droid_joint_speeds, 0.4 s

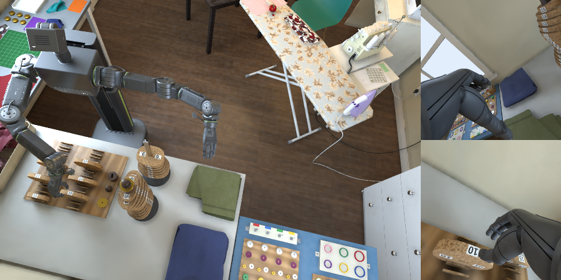R joints 91 -2 -106 61 -119 67 -85, 641 70 183, 3 13 -99, 95 -32 -2, 27, tips 13 20 105, 17 59 106, 4 59 105, -10 60 102, -23 61 92. L joints 143 84 -112 35 106 -74 -48, 400 756 417, 30 3 -95, -95 -9 -30, 81, tips 13 10 103, 18 -89 104, 3 -90 105, -11 -90 102, -24 -88 86. Torso joints 762. Base. Camera 891 741 1569, -43 3 -90, -11 99 8

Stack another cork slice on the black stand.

[-0.19, -0.03, 0.28, -0.09, -0.26, 0.07, -0.55, 0.67, 0.000, 0.000, 0.000, 0.000, 0.000, 0.000, 0.000, 0.000, 0.000, 0.000, 0.000, 0.000, 0.000, 0.000, 0.000, 0.00, -0.01, 0.00, -0.01, 0.00, -0.01, 0.00, 0.00, 0.000, 0.000, 0.000, 0.000, 0.000, 0.000, 0.000, 0.000, 0.000, 0.000, 0.000, 0.000, 0.000, 0.000, 0.000, -0.004, 0.000, 0.000, 0.000]
